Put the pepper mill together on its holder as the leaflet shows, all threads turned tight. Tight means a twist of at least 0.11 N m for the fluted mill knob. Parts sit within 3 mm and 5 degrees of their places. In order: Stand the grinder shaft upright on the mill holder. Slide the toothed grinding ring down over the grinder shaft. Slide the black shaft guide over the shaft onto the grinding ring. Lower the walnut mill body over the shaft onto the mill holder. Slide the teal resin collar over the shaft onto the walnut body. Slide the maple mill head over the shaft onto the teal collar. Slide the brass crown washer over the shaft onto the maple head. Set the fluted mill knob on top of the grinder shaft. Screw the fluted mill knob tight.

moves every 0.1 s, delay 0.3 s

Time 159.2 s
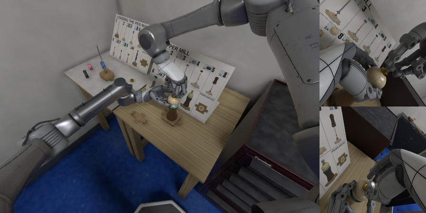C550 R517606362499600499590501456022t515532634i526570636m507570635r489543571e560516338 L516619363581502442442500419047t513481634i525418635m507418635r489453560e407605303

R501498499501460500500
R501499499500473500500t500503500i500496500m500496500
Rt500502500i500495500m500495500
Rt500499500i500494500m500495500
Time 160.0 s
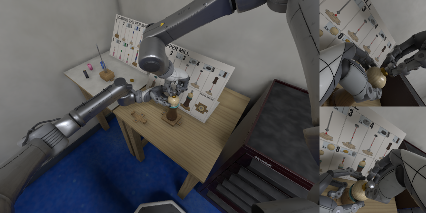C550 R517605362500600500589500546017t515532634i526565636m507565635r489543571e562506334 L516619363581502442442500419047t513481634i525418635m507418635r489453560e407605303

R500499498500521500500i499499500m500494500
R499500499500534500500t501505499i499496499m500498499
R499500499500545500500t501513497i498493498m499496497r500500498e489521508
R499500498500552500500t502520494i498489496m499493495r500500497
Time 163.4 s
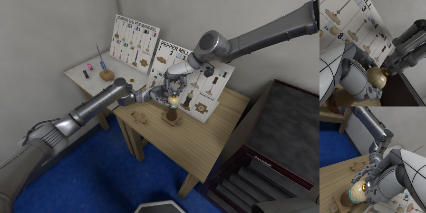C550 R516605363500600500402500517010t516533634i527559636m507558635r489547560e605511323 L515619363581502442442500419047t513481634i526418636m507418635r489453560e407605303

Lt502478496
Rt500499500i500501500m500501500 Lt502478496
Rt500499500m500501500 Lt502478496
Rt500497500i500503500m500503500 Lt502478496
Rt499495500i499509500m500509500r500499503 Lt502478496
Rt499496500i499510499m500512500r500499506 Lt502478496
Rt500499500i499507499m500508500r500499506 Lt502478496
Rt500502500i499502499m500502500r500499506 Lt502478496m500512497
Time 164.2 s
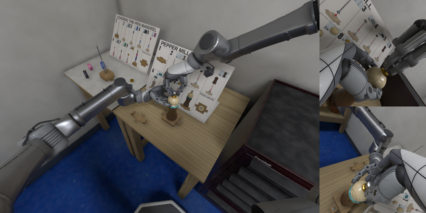C550 R516605363500600500402500517019t515528634i527564637m507563635r489546561e605511323 L515619363581502442442500419047t513481634i526418636m507418635r489453560e407605303

Rt501503500r500498505 Lt502478496
R499499499500498500500t501504500r500498504 Lt502478496
R499499498500487500500i500499500 Lt502478495
R499500498500473500500 Lt502478495
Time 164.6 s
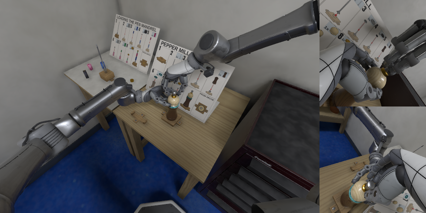C550 R516605363500600500402500517026t515528634i526570635m507570635r489545569e605511323 L515619363581502442442500419047t513481634i526418636m507418635r489453560e407605303

R500500499500460499500 Lt502478495
R500500499500450499500t500501500 Lt502478496
R499499498500446500500 Lt502478496
R498499498499446500500e455516524 Lt502478496
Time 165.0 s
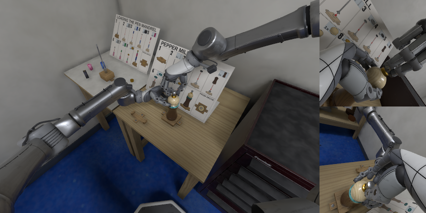C550 R516605363500600500402500480022t515531634i526570635m507570635r489543571e603518326 L515619364581502442442500419047t513481634i526418636m507418635r489453560e407605303

R498499498499446499500 Lt502478496
R499499497500445499500 Lt502478496
R499499497500446499500 Lt502478496
R500499498500446498500e450499510 Lt502478496
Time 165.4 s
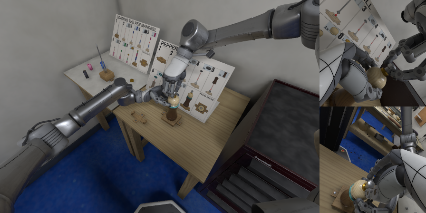C550 R516605362499600500448500414022t515532634i526570635m507570635r489543571e587525335 L515619363581502442442500419047t513481634i526418636m507418635r489453560e407605303

R500499499501445498500 Lt502478496
R500499499501445498500 Lt502478496
R500499498501445498500 Lt502478496
R500498498501445498500e473482497 Lt502478496
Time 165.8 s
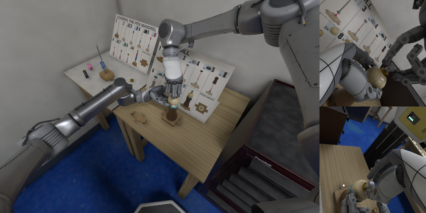C550 R516605362498600500528500404022t515532634i526570635m507570635r489543571e569524339 L515619363581502442442500419047t513481634i526418636m507418635r489453560e407605303

R501498499501446499500 Lt502478495
R501499499501446499500 Lt502478495
R501499500501445499500 Lt502478496
R501498500501447499500e500477492 Lt502478496
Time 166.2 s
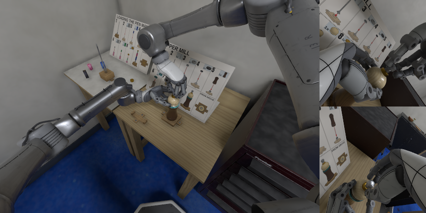C550 R517605362499600500590501456022t515532634i526570635m507570635r489543571e560517338 L516619363581502442442500419047t513481634i526418636m507418635r489453560e407605303

R500498499501455499500 Lt502478496
R500498499501465499500t500502500i500498500m500499500 Lt502478496
R501499499500481500500t501505500i500495500m500495500 Lt502478496
Rt501505500i500495500 Lt502478496
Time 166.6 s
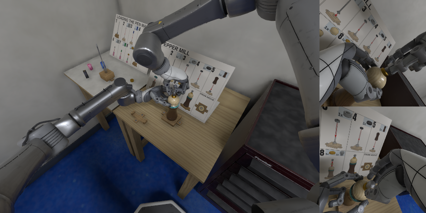C550 R517605362500600500595500531022t515532634i526570635m507570635r489543571e561508335 L515619363581502442442500419047t513481634i526418636m507418635r489453560e407605303

Rt501505500i500495500m500495500 Lt502478496
R500499499501502500500t500499500i500495500m500495500 Lt502478496
R500499499i500499500m500495500 Lt502478496
R500499499500504500500t501506498i499498499m500499499 Lt502478496
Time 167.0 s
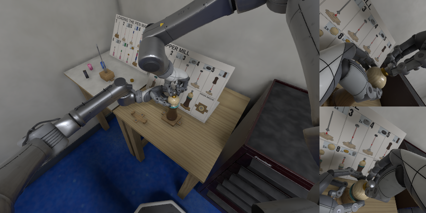C550 R517605362500600499589501546014t516535635i526565636m507565635r489543571e562506334 L515619363581502442442500419047t513481634i526418636m507418635r489453560e407605303

R500500499500515500500t502516496i499496498m500497498r500500498 Lt502478495
R500500499500528500500t502519495i499493498m500496497r500500497 Lt502478495
R500499498500541500500t502517495i499492497m500494497r500500497 Lt502478496
R500499498500549500500t502517494i498490496m500493496r500500497 Lt502479496m500513496
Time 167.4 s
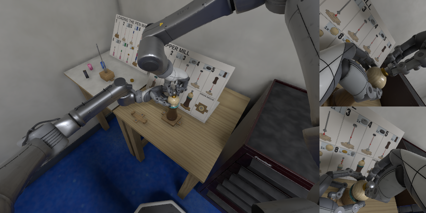C550 R517605362500600500593500536012t516535634i526564635m507563635r489543571e561507335 L515619364581502442442500419047t513481634i526418636m507418635r489453560e407605303

R500500499500553500500t502519493i497489496m499492496r500500497 Lt502479496
R500499499500554500500t502520493m499491496r500500497e502523507 Lt502479496
R501499498499554500500t502520493r500500497 Lt502478496
R501500498499554501500t502519493r500501497 Lt502478496
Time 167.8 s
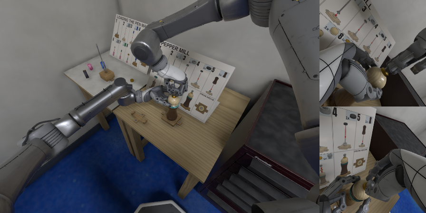C550 R517605362500600501594500467010t516537634i526564635m507563635r489543566e559516338 L516619363581502442442500419047t513481634i526418636m507418635r489453560e407605303

R500499498500554501500t502520493m500492496r500501497 Lt502478496
R500499499500553501500t502520493e528513500 Lt502478496
R500500499500554501500t502520493r500501498 Lt502478496
R500500498500554501500t501519493 Lt502477496m499511497
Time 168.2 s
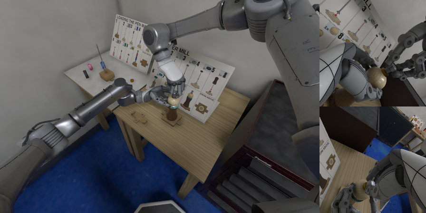C550 R516606362501600500540500408010t516537634i526564635m506563635r489544563e566524340 L515619363581502442442500419047t513482634i526419636m507418635r489453560e407605303

R500499499500554501500t501520493r500502499 Lt502477496i498509498
R500499499500554501500t501520493e545498486 Lt502477496
R500499499500554502500t501520493m499493497 Lt502477495m500511497
R500499499501554502500t501520493 Lt502477496
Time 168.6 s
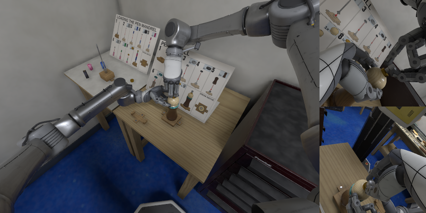C550 R516606362501600500461501408010t516537634i526564635m507563635r489545561e583526337 L515619363581502442442500419047t513482634i526419636m507419635r489453560e407605303

R500499499501554501500t501520493 Lt502477496
R499499499501553501500t501520493m500493497 Lt502477496
R499499499501545502500t501520493e515477484 Lt502477496
R499499499501534502500t501520493 Lt502477496
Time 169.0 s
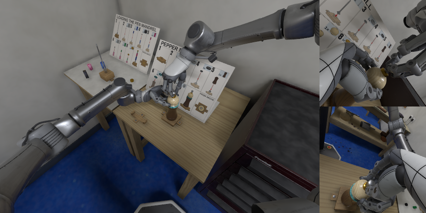C550 R516605363502600500406501466010t516537634i525563635m506562634r489546561e601520328 L515619364581502442442500419047t513482634i525419635m507419635r489453560e407605303

R499499499501519501500t501520493 Lt502477496
Rt501520493 Lt502477496
Rt501520493 Lt502477496
Rt501520493 Lt502477496
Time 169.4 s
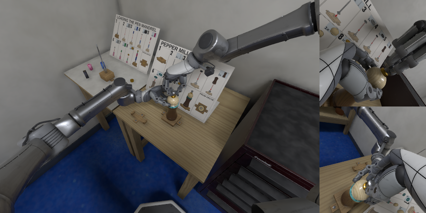C550 R516606363500600500401500517010t516537634i525563635m506563635r489546561e605511323 L515619364581502442442500419047t513482634i525419635m507418635r489453560e407605304

Rt501520493 Lt502477496
R499499498500500500500t500515495i499492497m500495498 Lt502477496
Rt500505498i500497499m500498499 Lt502477496
R499499499t500499500i500501500m500501500 Lt502477496
Lt502477496
Ri499502500 Lt502477496i499510499
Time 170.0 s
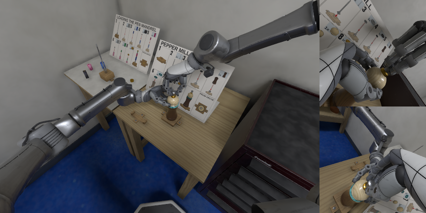C550 R516606363500600499402500518010t516536634i526563635m506563635r489546561e605511323 L515619364581502442442500419047t513482634i525419635m507418635r489453560e407605303

Rt500501500m500502500 Lt502477496
Rt500499499i500503500m500504500 Lt502477496
Rt500497499i500504500m500504500 Lt501478495i499510498
Rm500503500 Lt501478495
Lt501478495
R499499499500498500500 Lt501478495
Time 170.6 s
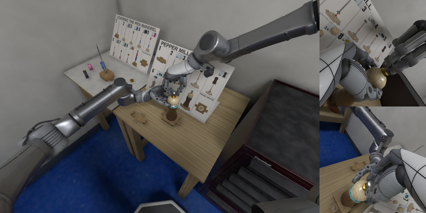C550 R516606363500600500402500518017t516532634i525566635m506566635r489546561e605511323 L515619364581502442442500419047t513481634i525419636m507418635r489453560e407605303

R499499498500487500500t500501500m500501500r500499503 Lt501478496
R499499498500473500500r500498504 Lt501478496
R500500499500462500500 Lt501478496
R499500499500456500500 Lt501478496
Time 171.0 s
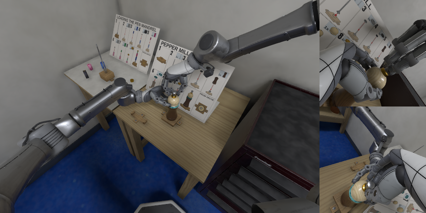C550 R516605363500600500401500514022t515530634i525569635m506568635r489546561e605513323 L515619363581502442442500419047t513481634i526419636m507418635r489453560e407605303

R499499498500453500500 Lt501478496
R499499498500452500500r500500502 Lt501478496
R499499498500452499500r500499503 Lt501477496
R499500498500453499500r500499505 Lt501477496
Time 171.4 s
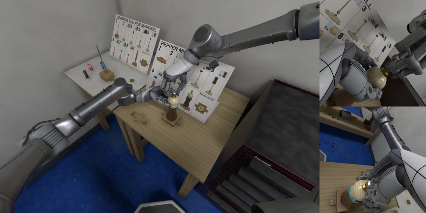C550 R516606362500600500410500456021t515531634i525569635m506569635r489544564e599523330 L515619363581502442442500419047t513482634i526419636m507418635r489453560e407605303

R499499498500453499500r500499504e452504516 Lt501478496
R499499498500452498500i500501500r500500503 Lt501478496
R499499498500452498500m500501500r500500502 Lt501478496
R500499498500454498500 Lt501478496
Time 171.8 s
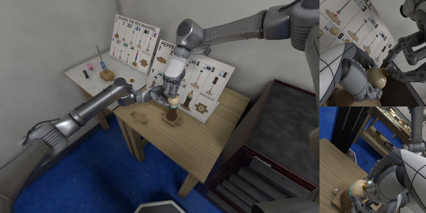C550 R516606362498600501462500408021t515531634i525569635m506569635r489543568e582527337 L515619363581502442442500419047t513481634i526419636m507418635r489453560e407605303

R500499498500459498500 Lt501478496
R500499498501467499500i500499500m500499500 Lt501478496
R500499498501481499500t501504501i500495500m500496501 Lt501478496
Lt501478496
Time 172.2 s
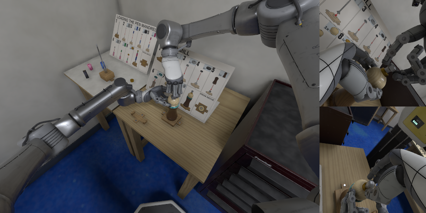C550 R517606362499600499531500405022t515531634i525570635m506570635r489543571e568525340 L516619363581502442442500419047t513481634i526419636m507418635r489453560e407605303

Ri500495500m500496500 Lt501478496
R501499499500501499500t500501500i500495500m500495500 Lt501478496
R500499499500502500500i500499500m500495500 Lt501478496
R500499499500505500500m500495500 Lt501478496
